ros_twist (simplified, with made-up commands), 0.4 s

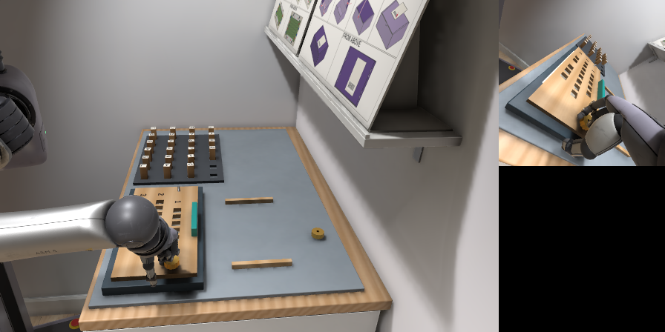R 312 -438 53, 0 0 -100, 50 87 0, 25, tips 13 12 104, 15 62 105, 5 37 62, -8 34 55. Base. Camera 251 -995 552, 34 82 -47, 93 -37 3

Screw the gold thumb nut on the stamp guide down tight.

twist: {linear: {x: 0.048, y: 0.004, z: -0.002}, angular: {x: 0.00, y: 0.00, z: 0.00}}
gripper: {position: 0.030}
thumb: {thumb_x: 0.000, thumb_y: 0.000, thumb_z: 0.000}
index: {index_x: -0.002, index_y: 0.006, index_z: 0.000}
middle: {middle_x: 0.000, middle_y: 0.000, middle_z: 0.000}
ring: {ring_x: 0.000, ring_y: 0.000, ring_z: 0.000}
cmd_vel: {linear: {x: 0.000, y: 0.001}, angular: {z: 0.002}}
